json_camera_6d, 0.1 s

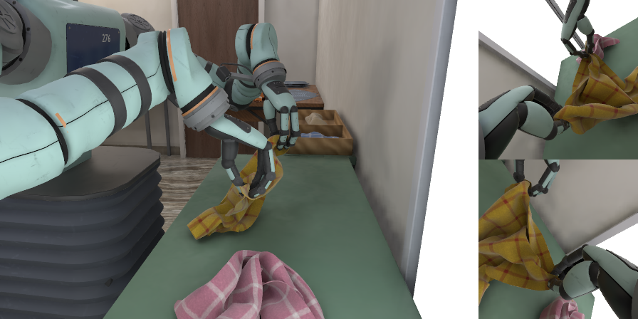R 11 42 517, 1 96 29, 100 -4 8, 0, tips 13 35 102, 18 47 104, 3 46 104. L 75 -30 666, 2 96 28, -50 -24 84, 0, tips 14 -35 103, 18 -47 104, 4 -47 104. Base. Camera 297, -1 -96 -29
{"right": {"position": [0.011, 0.042, 0.517], "rotation": [-0.085, -0.283, 0.955, 0.996, -0.035, 0.079], "gripper": 0.000, "thumb": [0.013, 0.035, 0.102], "index": [0.018, 0.047, 0.104], "middle": [0.003, 0.046, 0.104]}, "left": {"position": [0.075, -0.030, 0.666], "rotation": [-0.868, 0.156, -0.471, -0.496, -0.237, 0.835], "gripper": 0.000, "thumb": [0.014, -0.035, 0.103], "index": [0.018, -0.047, 0.104], "middle": [0.004, -0.047, 0.104]}, "base": [0.000, 0.000, 0.000]}

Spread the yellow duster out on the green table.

{"right": {"position": [0.008, 0.008, 0.512], "rotation": [-0.163, -0.281, 0.946, 0.987, -0.057, 0.153], "gripper": 0.000, "thumb": [0.014, 0.044, 0.099], "index": [0.017, 0.039, 0.102], "middle": [0.003, 0.045, 0.103]}, "left": {"position": [0.064, -0.058, 0.673], "rotation": [-0.848, 0.160, -0.505, -0.530, -0.240, 0.813], "gripper": 0.000, "thumb": [0.015, -0.044, 0.099], "index": [0.018, -0.040, 0.101], "middle": [0.004, -0.045, 0.103]}, "base": [0.000, 0.000, 0.000]}
